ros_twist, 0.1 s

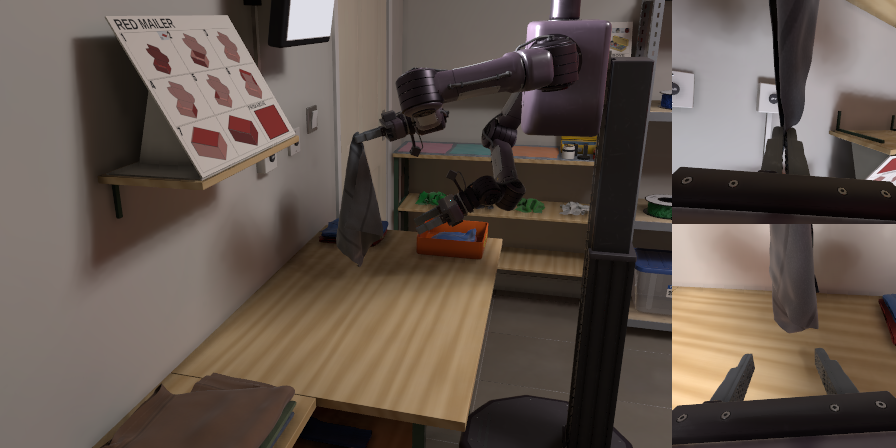R 395 54 951, 85 24 -47, 27 -96 0, 69. L 564 79 1197, 88 39 -26, -41 91 -1, 3. Base. Camera 88 1701 1512, 30 -90 -32, -95 -31 -2

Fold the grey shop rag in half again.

right_twist: {linear: {x: 0.000, y: 0.000, z: 0.000}, angular: {x: 0.00, y: 0.00, z: 0.00}}
right_gripper: {position: 0.069}
left_twist: {linear: {x: -0.004, y: 0.010, z: 0.001}, angular: {x: 0.03, y: -0.01, z: -0.26}}
left_gripper: {position: 0.000}
cmd_vel: {linear: {x: 0.000, y: 0.000}, angular: {z: 0.00}}
